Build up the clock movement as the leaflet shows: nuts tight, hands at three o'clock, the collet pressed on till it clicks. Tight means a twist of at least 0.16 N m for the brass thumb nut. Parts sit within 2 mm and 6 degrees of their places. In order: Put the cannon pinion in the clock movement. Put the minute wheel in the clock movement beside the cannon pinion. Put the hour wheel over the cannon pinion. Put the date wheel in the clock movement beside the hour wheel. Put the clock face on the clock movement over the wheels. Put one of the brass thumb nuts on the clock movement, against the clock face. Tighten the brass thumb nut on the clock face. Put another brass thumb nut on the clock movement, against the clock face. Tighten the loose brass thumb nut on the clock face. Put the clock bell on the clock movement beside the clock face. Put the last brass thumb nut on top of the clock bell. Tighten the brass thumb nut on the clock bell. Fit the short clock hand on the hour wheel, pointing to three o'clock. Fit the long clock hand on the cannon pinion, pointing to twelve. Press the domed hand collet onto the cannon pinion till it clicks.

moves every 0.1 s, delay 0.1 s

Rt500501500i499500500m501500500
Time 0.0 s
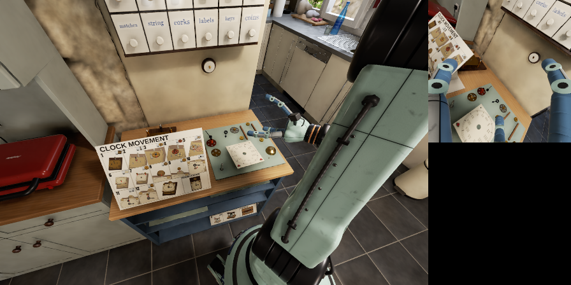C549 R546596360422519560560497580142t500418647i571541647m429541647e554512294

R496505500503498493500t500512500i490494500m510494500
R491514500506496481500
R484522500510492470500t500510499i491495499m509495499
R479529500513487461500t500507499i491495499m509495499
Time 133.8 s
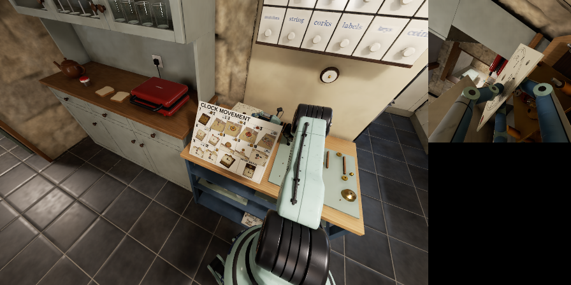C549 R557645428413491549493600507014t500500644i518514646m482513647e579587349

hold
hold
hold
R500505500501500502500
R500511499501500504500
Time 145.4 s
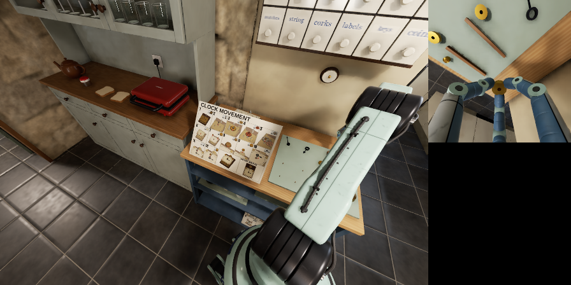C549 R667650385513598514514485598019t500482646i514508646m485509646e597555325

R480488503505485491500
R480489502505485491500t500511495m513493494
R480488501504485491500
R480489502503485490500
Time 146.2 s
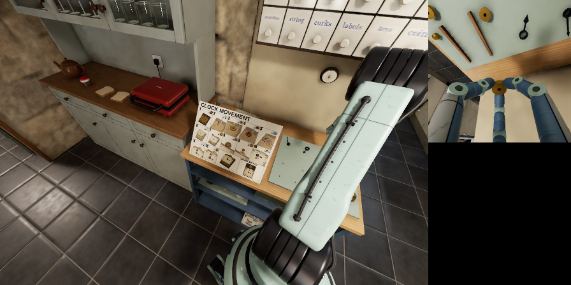C549 R653641387527592530474477594019t500482646i514508646m484508646e582536320

hold
hold
B501500501
B508502511
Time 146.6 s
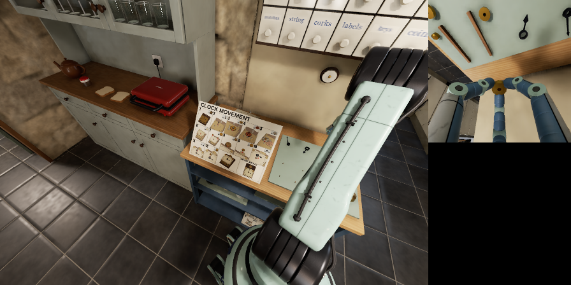C549 R653641387527592530474477594019t500482646i514508646m484508646e582536320

B521507528
B533511544
R495500503500500499500 B539513552
R498500501 B537513550
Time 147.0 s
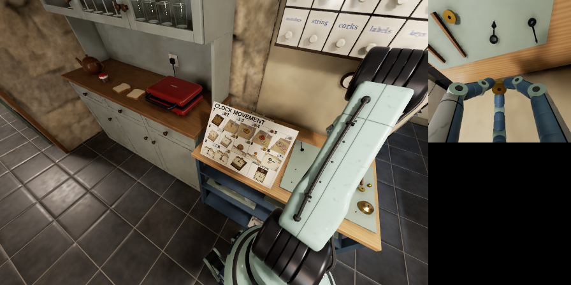C549 R653641387527591530474477594019t500482646i514508646m484508646e582536320

B529510539
B515505520
B508502512
B516502521
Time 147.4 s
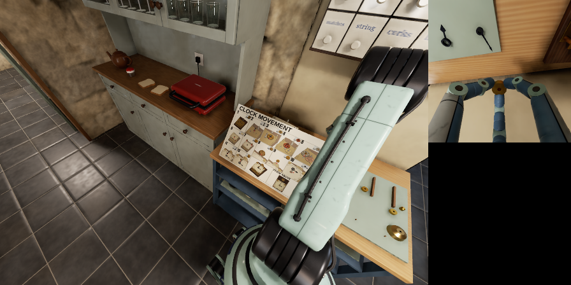C549 R653641387528591530474477594019t500482646i514508646m484508646e582536320

B530503538
B540505550
B543505552
Ri485492492m514494493 B534504542
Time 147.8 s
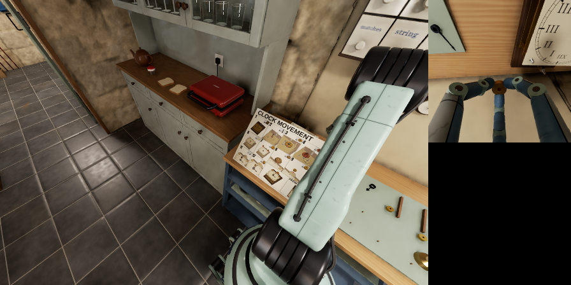C549 R653641387528591530474477594019t500482646i514508646m484508646e582536319

B520503526
hold
hold
hold
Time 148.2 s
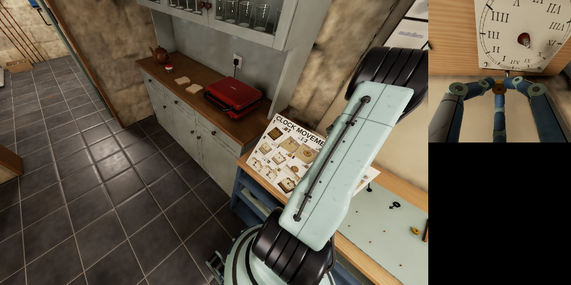C549 R653641387528591530474477594019t500482646i514508646m485509646e582536320

hold
hold
hold
hold
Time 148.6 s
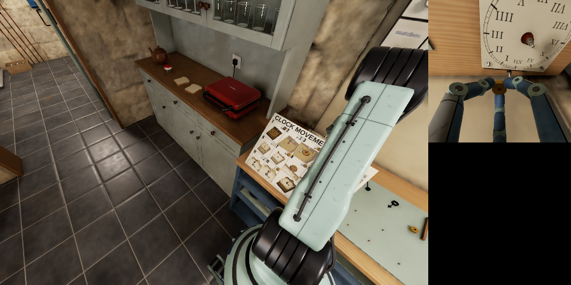C549 R653641387527591530474477594019t500482646i514508646m485509646e582536320

R507499514497497502500
R511499529493494504500
R501502536489491507500
R486502535487488509500
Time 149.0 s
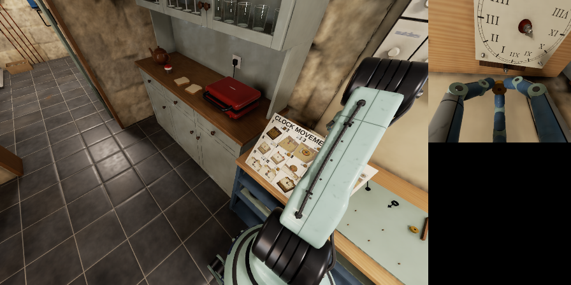C549 R655641397519596523467485593019t500482646i514508646m485509646e586546326

R469505528487486510500
R460510520488486510500
R469515518491489508500
R483519516493492506500
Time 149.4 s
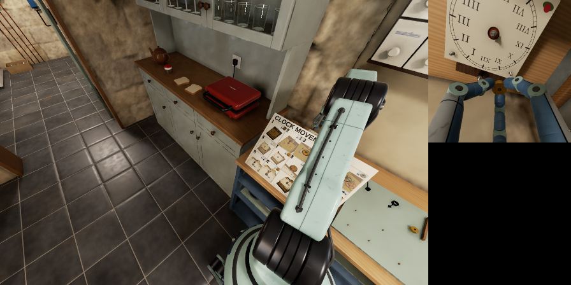C549 R640645407503600507451496587019t500482646i514508646m485509646e587561337

R494514509497496504500
R498505503i484493492
R500499500
R500499500500500500500
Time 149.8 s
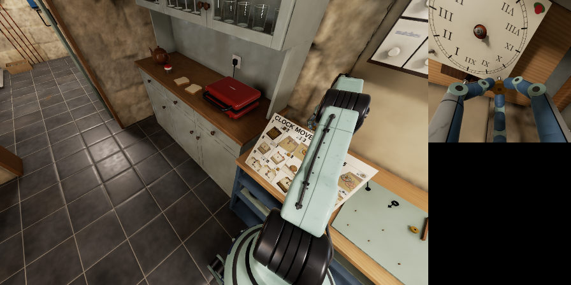C549 R638649410499600504448496585019t500482646i514508647m485509646e588568339

hold
hold
hold
hold
R500503499
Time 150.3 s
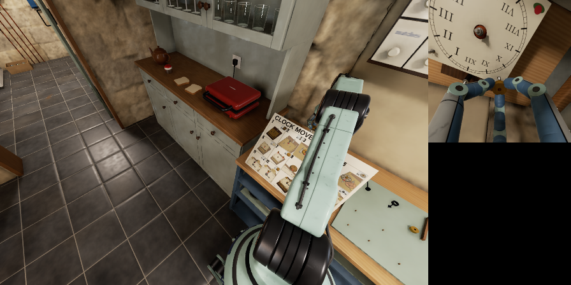C549 R638649410499600504448497585019t500482646i514508647m485509646e588568339

R501506499
R501507500500499500500
R500507500
R499505500
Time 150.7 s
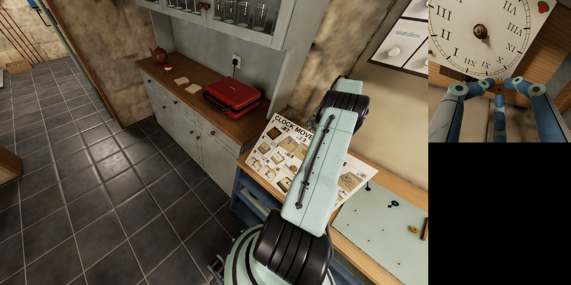C549 R639652409499600504448497585019t500482646i514508647m485509646e588569339

R500503500
R500502500
hold
hold
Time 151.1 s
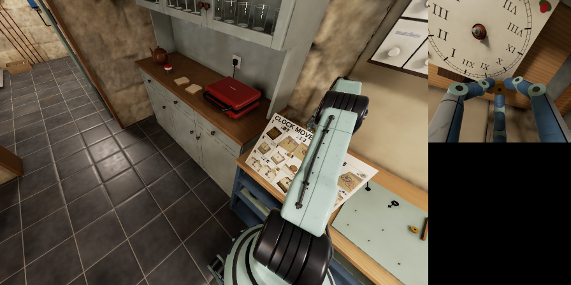C549 R638653410499600504447497585019t500482646i514508647m485509646e588570340

hold
R500502500498500499500
R500504501496501499500
R500504501497506500500
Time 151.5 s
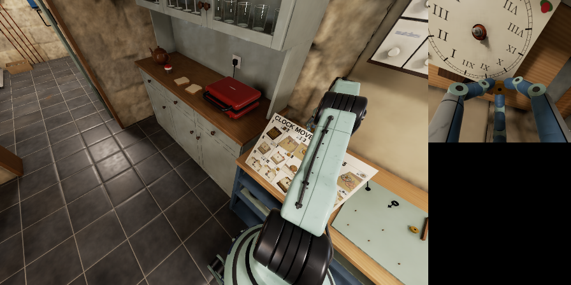C549 R638654410500600501448500585019t500483646i514508647m485509646e589572341

R501503501499514500500
R501501500500530500500
R501501501500545499500
R501501501500552499500
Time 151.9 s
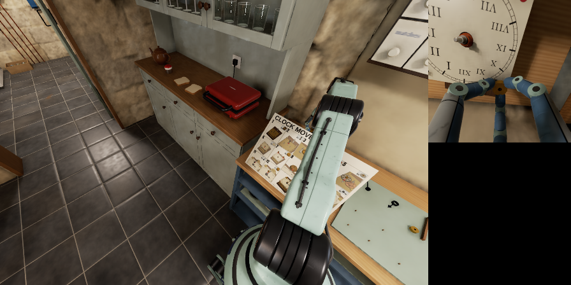C549 R638654410500600500488500599019t500482646i515507647m486510646e589573341

R500501501500554500500i482494491m512492494
R501501501500554500500
R501501501499554500500
R501501501499553500500
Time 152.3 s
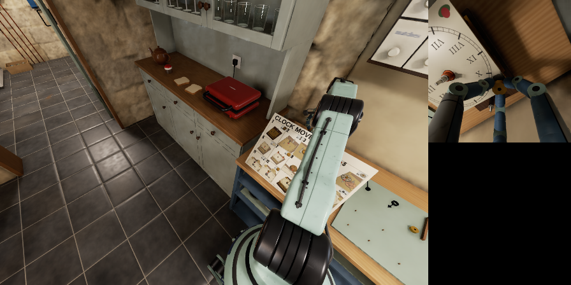C549 R638654410500600500564500577019t500482646i515507647m485509646e589574341

R501501501500553499500
R501501501500553499500i482496491
R501501501500554500500
R502501500500553500500
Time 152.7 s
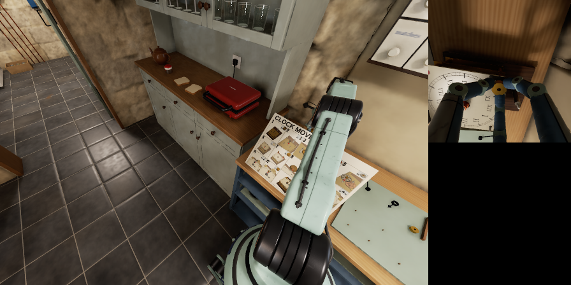C549 R638654410500600500600500507018t500482646i514507646m484509646e589574341

R502500500500554500500
R501500500500554500500
R501500500500553499500
R501500500499553499500i484495492m514492493
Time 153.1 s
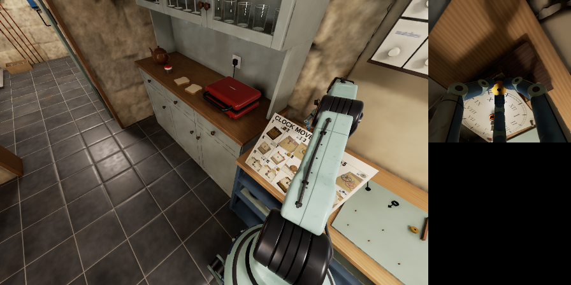C549 R639654410500600500574500433019t500482646i513508646m484509646e589574341

R501500500499553500500
R501500500500553500500
R501500500500553499500
R501499500500553499500
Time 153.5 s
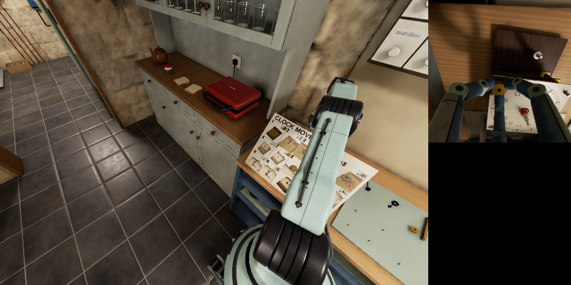C549 R639654410500600500502500400019t500483646i513508646m483509647e589574341

R501499500500549500500
R501499500500531500500
hold
hold
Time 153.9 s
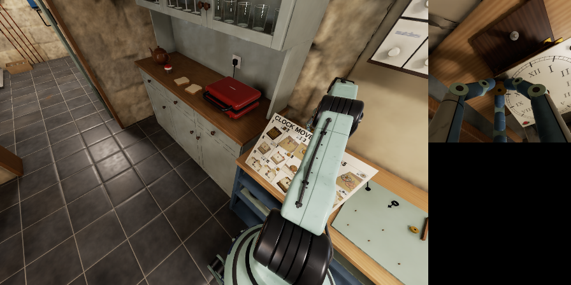C549 R639654410500600500456500410019t500483646i513509646m483509647e589574341

hold
Rt500505498i492496497m508496497
Rt500499500i499500500m501500500
Rt500498500i502501500m498501500
R500500500500500500500t500496500i503502500m497502500
Rt500492500i508504499m495503499
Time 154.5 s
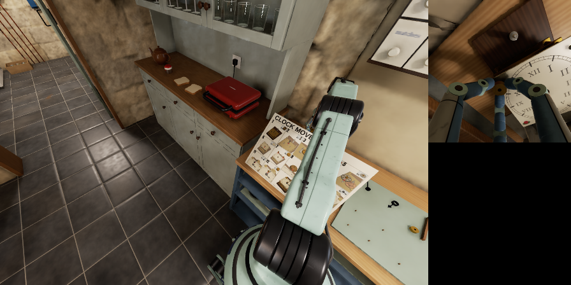C549 R639654410500600500456500410024t500481646i515510647m481511647e589574341

Rt500494501m495503499
Ri506502500m497501500
Rm499500500
R500500500500496500500
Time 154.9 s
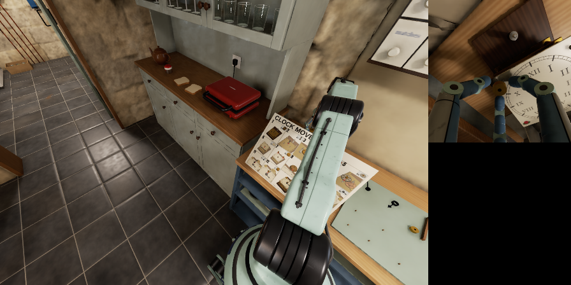C549 R639654410500600500456500410036t500475647i522513646m477513647e589574341

R500499500500490500500t500499500
R499498500500477500500
R499497500500460500500
R500496500500449500500
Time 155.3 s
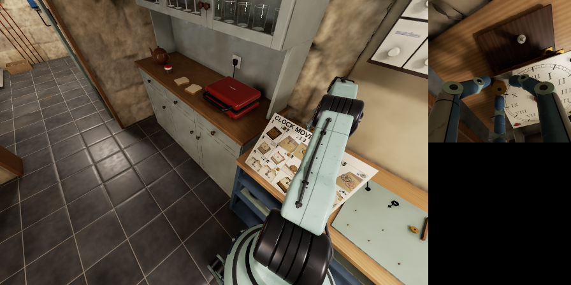C549 R639653410500600500491500400036t500474647i522513647m477513647e589573341

R500496500501447500500
R500496500501447501500
R500495500500446501500
R500497500500446500500
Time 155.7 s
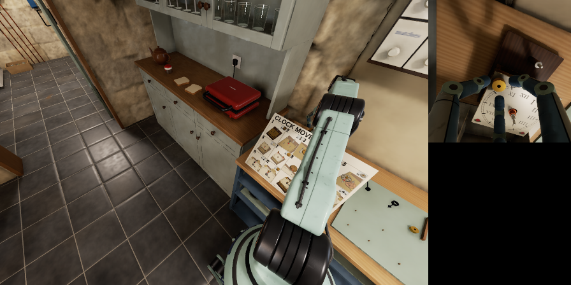C549 R639651410500600500567500426036t500474647i522513647m477513647e589573341

R500499500501446500500
R500500500500446501500
R500500500500446500500
R500500500501447500500
